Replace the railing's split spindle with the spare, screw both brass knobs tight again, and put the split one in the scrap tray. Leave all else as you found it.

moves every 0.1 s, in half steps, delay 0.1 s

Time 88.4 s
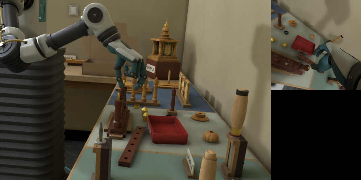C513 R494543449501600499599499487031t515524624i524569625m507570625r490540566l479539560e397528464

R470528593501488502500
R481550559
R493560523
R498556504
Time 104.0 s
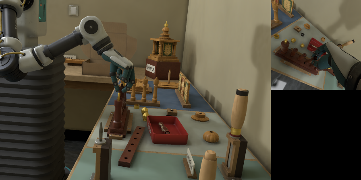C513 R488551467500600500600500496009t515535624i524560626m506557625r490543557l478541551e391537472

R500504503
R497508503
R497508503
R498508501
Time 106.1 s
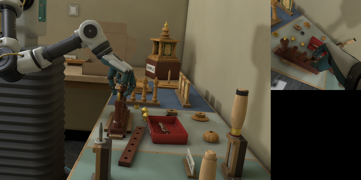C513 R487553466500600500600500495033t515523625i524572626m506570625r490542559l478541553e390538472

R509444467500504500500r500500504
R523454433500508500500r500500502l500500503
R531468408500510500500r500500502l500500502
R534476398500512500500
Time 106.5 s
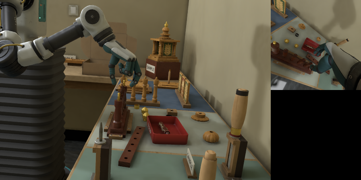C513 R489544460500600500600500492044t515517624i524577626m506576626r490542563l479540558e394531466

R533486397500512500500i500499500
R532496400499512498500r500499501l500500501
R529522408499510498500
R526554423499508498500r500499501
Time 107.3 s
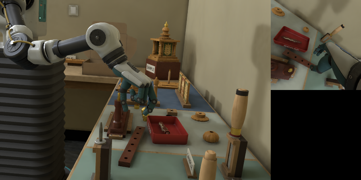C513 R501559427500600501598500480044t515517624i524576626m506576626r490540566l478539560e406524466

R498562504
R497538503
R498516501
R497508503
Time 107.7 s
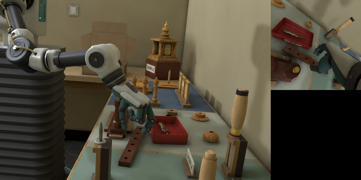C513 R500571427500600500598500480044t515517624i524576626m506576626r490540566l478539560e407528469

hold
hold
hold
R500496503
hold
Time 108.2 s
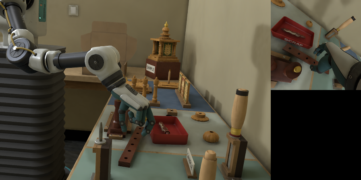C513 R500572427500600500598500480044t515517624i524576626m506576626r490540566l478539560e406528470

hold
hold
R498508501
R498520501
R498534504
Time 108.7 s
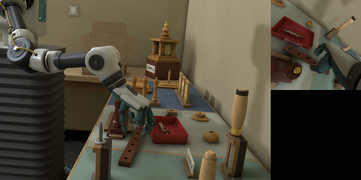C513 R501573427500600500598500480044t515517624i524576626m506576626r490540566l478539560e407528470

R500538503
R497534503
R498520501
R498506501
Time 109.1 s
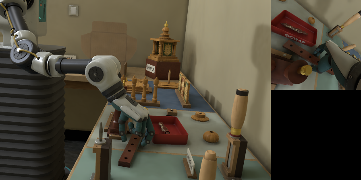C513 R501580427500600500598500480044t515517624i524576626m506576626r490540566l478539560e408529472

hold
R497500503t500501500m501501500
Rt500506500i500493500m501494500
Rt500512500i500487500m500488500
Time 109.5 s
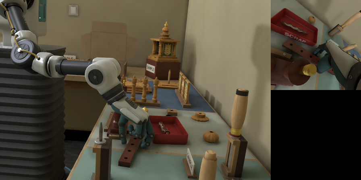C513 R501582427500600500598500480044t515517624i524576626m506576625r490540566l478539560e409530473

Rt500513500i500488500m500488500
Rt500511500m500494500
Rt500505499m500499499
Rt501513496i499494497m500495497r500500498l500500498
Rt502520494i498490497m499491496r500500497
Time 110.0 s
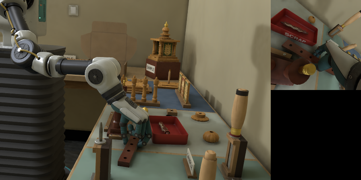C513 R501582427500600500598500480027t515523625i524565626m507566626r490540566l478539560e409529473

Rt502523493i498489496m499490496l501500497
Rt502523493i498489497r500500497
Rr500500497l501501498
Rr500500497l500500498
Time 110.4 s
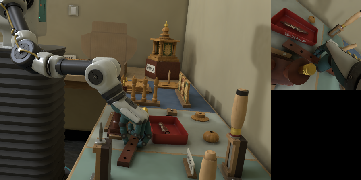C513 R501582427500600500598500480025t515525624i523564625m506565625r491540562l479540556e409529473

Rr500500497l500500498
hold
Rr500501497l500501498
R500490503
R498474504
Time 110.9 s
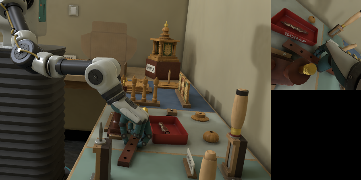C513 R501582427500600500598500480025t515525624i523564625m506565625r491540558l479540554e409529473

R498446501r499501499l500501498
R497418500
R497400505
R494392512500498500500r500502499
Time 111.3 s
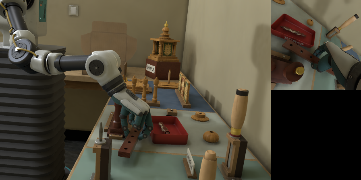C513 R501576427500600500598500480025t515525624i523565626m506565625r490541557l478541552e407528470

R490396529500496500500
R484404551500494500500
R478426574500492500500
R473440588500492500500
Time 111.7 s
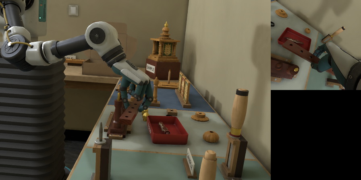C513 R499554432500600499598500482025t515525624i523565626m506565625r490543556l478542551e403526465

R471454598501490502500
R470458601503490500500
R472462602503490500500
R472462602501490502500
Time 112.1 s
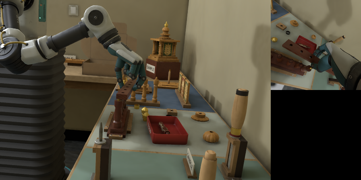C513 R494543450501600499599499488025t515525624i523565626m506565625r490543556l478542551e398529465

R474476595501490502500
R479502579500492500500
R485524555
R491528530
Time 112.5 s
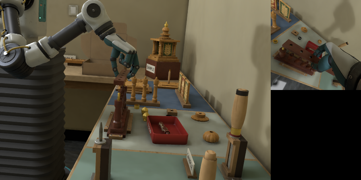C513 R489540469501600499600499494025t515525624i523565626m506565625r490543556l478542551e397535471

R496520511501498502500
R497512503
R498504501
hold
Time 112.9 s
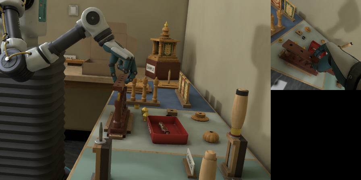C513 R488545472500600500600500496025t515525624i523565626m506565625r490543556l478542551e396538475

hold
hold
hold
Rt501522494i499488496
hold
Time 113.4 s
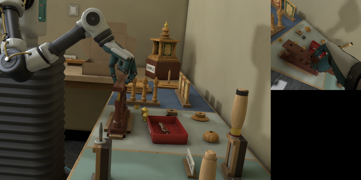C513 R488545472500600500600500496025t515525624i523565626m506565625r490543556l478542551e396538475

hold
hold
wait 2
R500498503
R503500503502502499500
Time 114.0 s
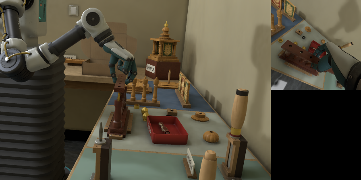C513 R488545472500600500600500496025t514525624i524564625m506565625r490543556l478542551e396538475

R503500503
R503500503502504499500
R503502503
R501506504
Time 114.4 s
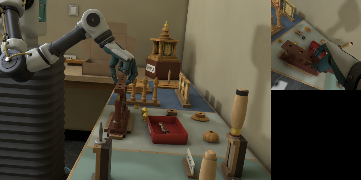C513 R488546472500600501600500494025t514525624i524564625m506565625r490543556l478542551e396539476

R500506503
R498508501t503523493m500491497
R498508501
hold
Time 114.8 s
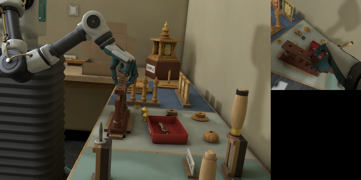C513 R489547472501600501600499493024t514525624i524564625m506565625r490543556l478542551e396539477

R498508501
hold
R501498502500500500500
hold
hold
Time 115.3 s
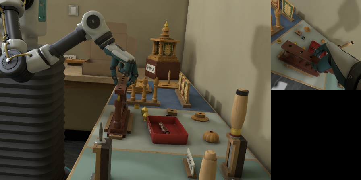C513 R489547472501600501600499493025t514525624i524564625m506565625r490543556l478542551e396539477

hold
Rt504522494m499490497
hold
hold
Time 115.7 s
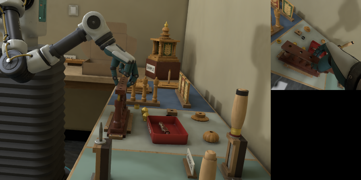C513 R489547472501600501600499493025t514525624i524564625m506565625r490543556l478542551e396539477

R497494503
R498494501503500500500
R498490501
R500486503
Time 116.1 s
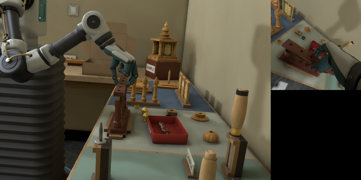C513 R489547472501600502600499494025t515525624i524564625m506564625r490543556l478542551e396539476

R498486504
hold
hold
hold
